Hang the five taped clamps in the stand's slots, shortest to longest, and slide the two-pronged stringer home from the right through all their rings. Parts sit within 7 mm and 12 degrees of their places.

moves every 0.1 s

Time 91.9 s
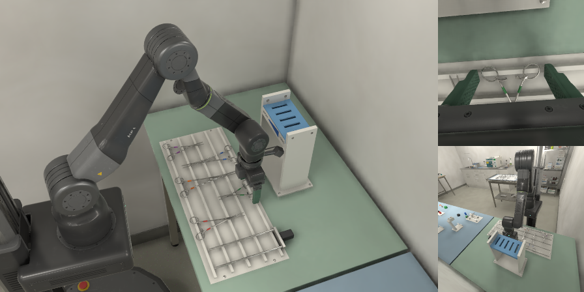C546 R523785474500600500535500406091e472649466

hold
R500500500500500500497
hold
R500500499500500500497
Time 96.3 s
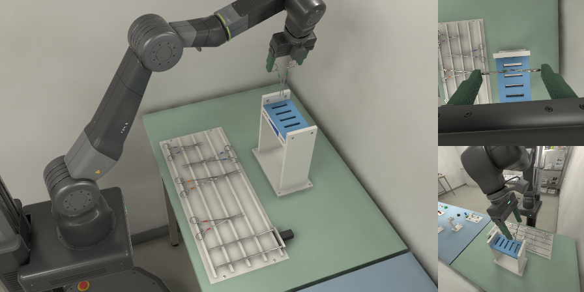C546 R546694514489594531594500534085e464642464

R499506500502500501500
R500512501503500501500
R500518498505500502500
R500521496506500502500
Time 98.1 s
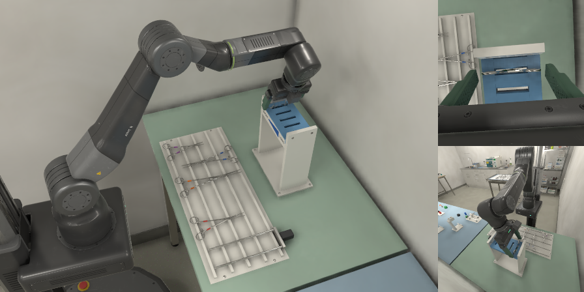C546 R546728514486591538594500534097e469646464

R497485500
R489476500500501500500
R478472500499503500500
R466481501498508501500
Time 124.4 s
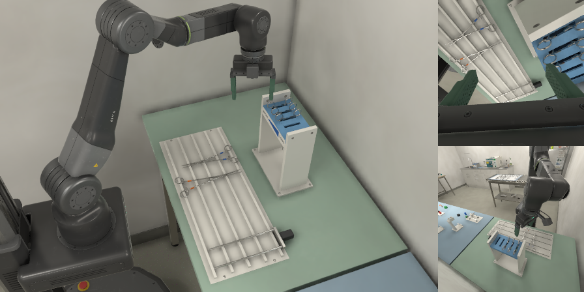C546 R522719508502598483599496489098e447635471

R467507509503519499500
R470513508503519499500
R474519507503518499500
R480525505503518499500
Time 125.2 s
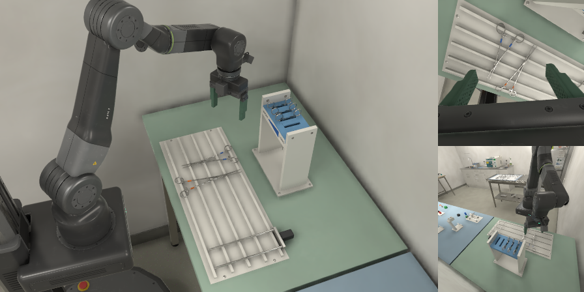C546 R506737513498600490579496439098e442633472

R503533498503518498500
R503533498503518499500
R503533498503519499500
R503533499503519498500
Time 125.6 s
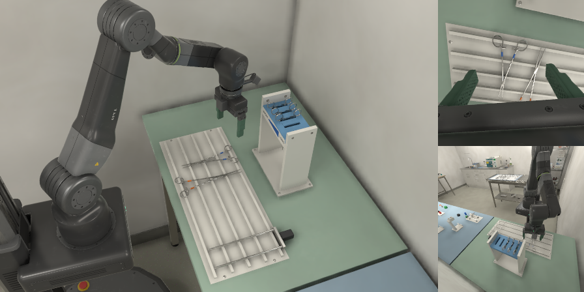C546 R508754513498600496555498416098e448638476

R502534499503518498500
R501538499503514498500
R501540499502510499500
R501531499
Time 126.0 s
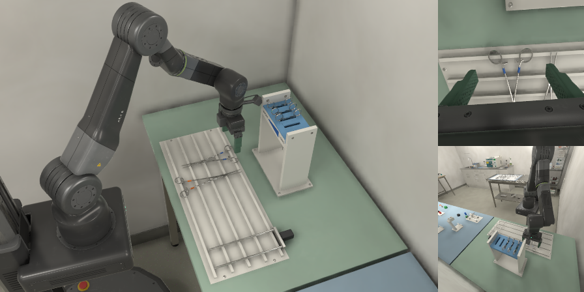C546 R509771513500600500535500406098e455644482

R500519499501502500500
R499507499
hold
R499499499
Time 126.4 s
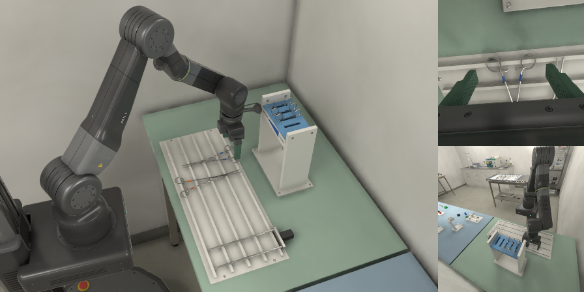C546 R509776513499600500533500406098e457647484

hold
R499500499
R499505499
R499511499
R500515499
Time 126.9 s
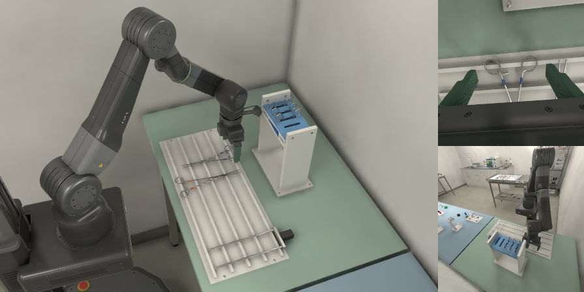C546 R509779513499600500533500406098e458648485

R499517499500499499500
R499514499
R499508499500500500500
hold
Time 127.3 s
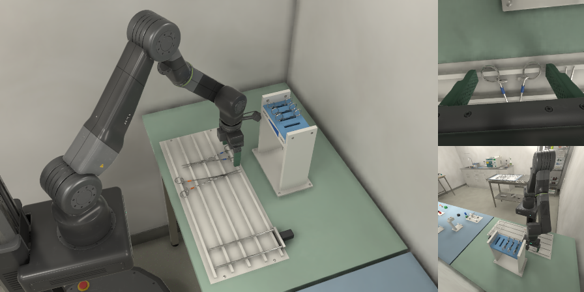C546 R509785513500600500534500406098e460652487

hold
R500500499500500500497
hold
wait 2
R499500499500500500497
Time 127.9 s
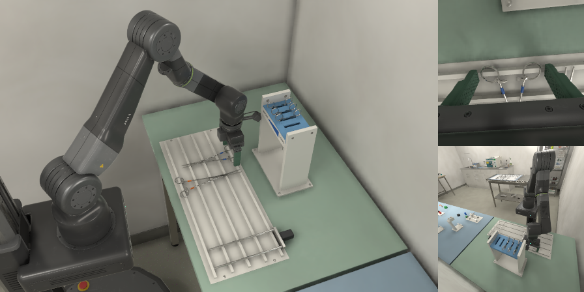C546 R509785513500600500534500406095e460652487

hold
R499500499500500500497
hold
R499500499500500500497
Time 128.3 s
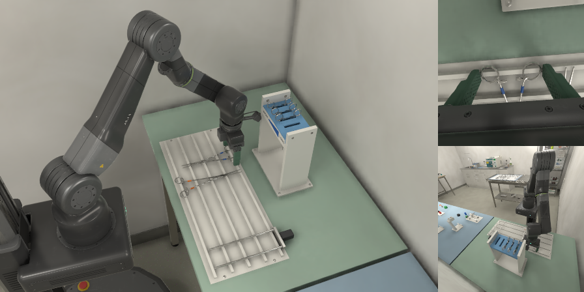C546 R509785513500600500534500406089e460652487

hold
R499500499500500500497
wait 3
R499494499500500500496
R498485498500500500509
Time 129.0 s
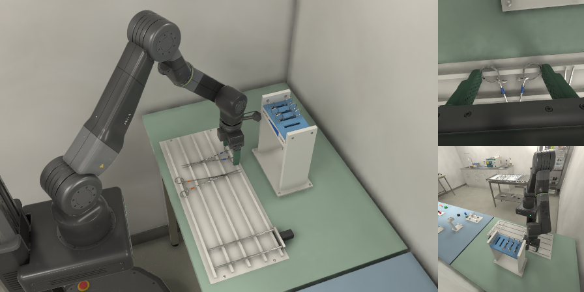C546 R509784513500600500534500406087e460652487

R496471498
R494459497
R490451496
R487448495
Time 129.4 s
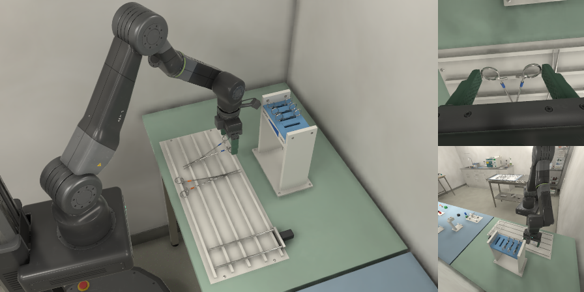C546 R506768512500600500534500406087e452642480

R488448492500498499500
R491449488500495499500
R495453487499489499500
R500458487499484498500
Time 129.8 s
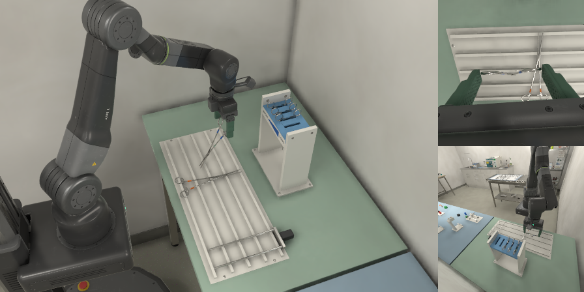C546 R503748509501600500540500408087e440631468

R503461488499482497500
R504462488498482497500
R503463488498482497500
R503463488499482497500
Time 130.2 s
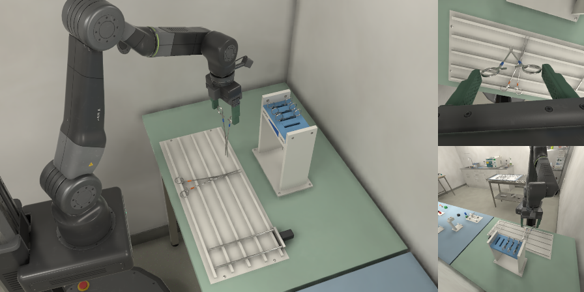C546 R504730503506600499565495425087e433626460

R503463488499482497500
R503463488499481497500
R504463488499481497500
R504462488499482497500
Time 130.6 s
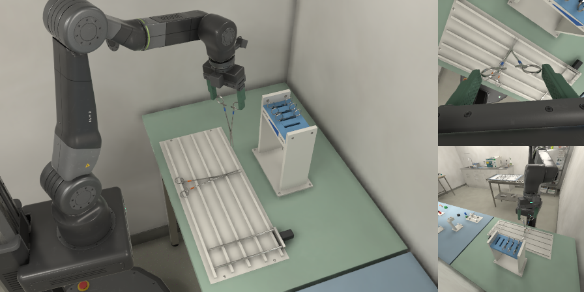C546 R506713498511599500584491446087e427622452

R505463488498482497500
R507464488498482497500
R510465489499482497500
R513465489499482497500
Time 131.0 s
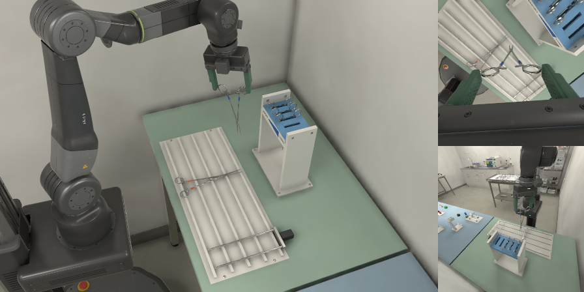C546 R509699494515599501594486469087e423621447

R517467490499482497500
R522470491499482497500
R526474492499482497500
R530477493499482497500
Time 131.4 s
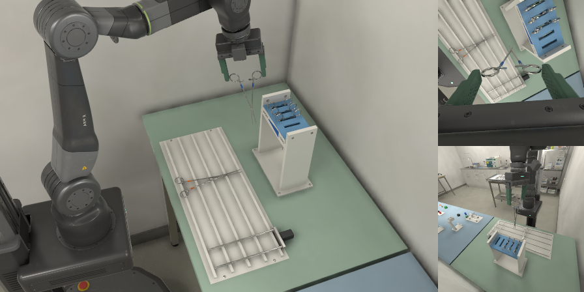C546 R519684490518598505598482499087e425621446

R533482496499482497500
R536487498499482497500
R537493499499484497500
R536496499499486497500
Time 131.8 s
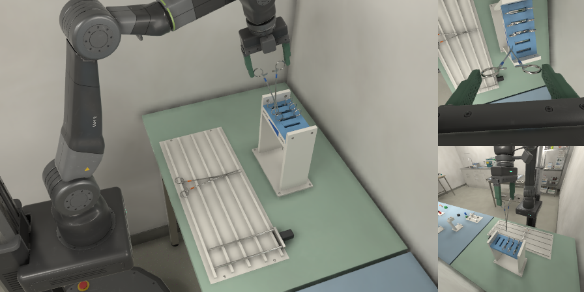C546 R535678489520598509594478525087e437625451

R528499500499491498500
R518500500
R507499500
hold
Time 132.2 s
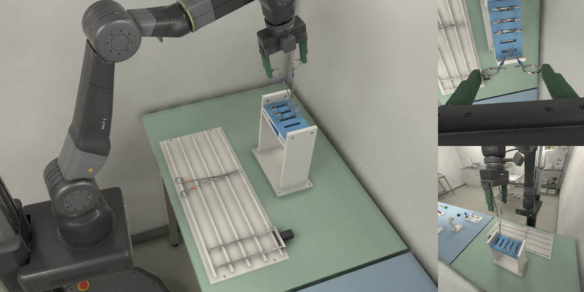C546 R544678489521597509592477533087e444628454

hold
hold
R500505500501500500500
R500511500502499500500
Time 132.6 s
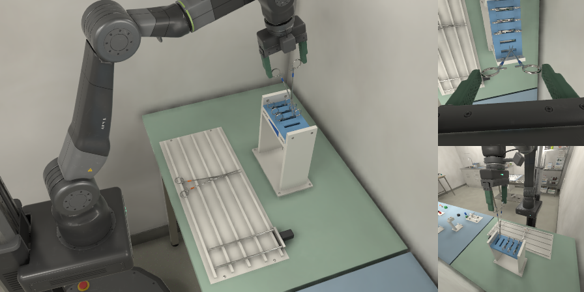C546 R544679490521597510592477533087e444628453

R500517498502499501500
R500520496502500501500
R503522498501500501500
R506522501500500502500
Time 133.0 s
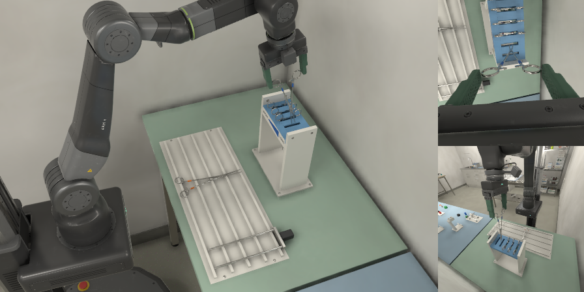C546 R545687489520597512592477533087e445628453

R510527504499500505500
R514531505498500507500
R515537505497500509500
R513540504496500510500
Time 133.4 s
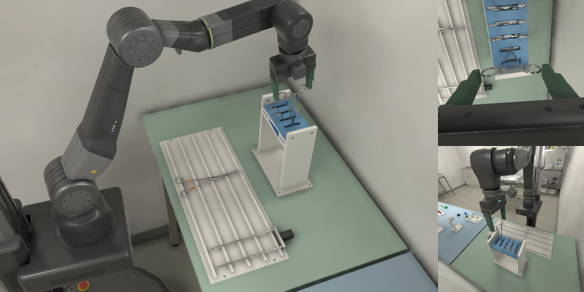C546 R551702491509599509593488534087e457635458

R509542502497500509500
R505543501498500507500
R501539500499500504500
R499533500
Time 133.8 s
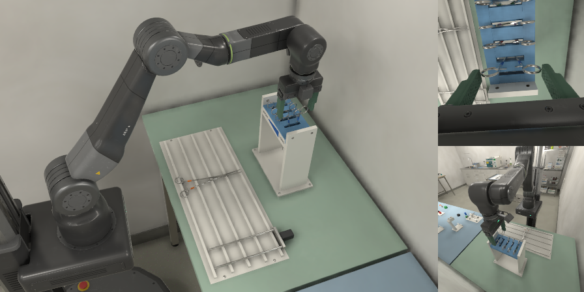C546 R554721492498600505594500534087e468644463

R499522499
R499512499500500500512
R499504499
R499500500
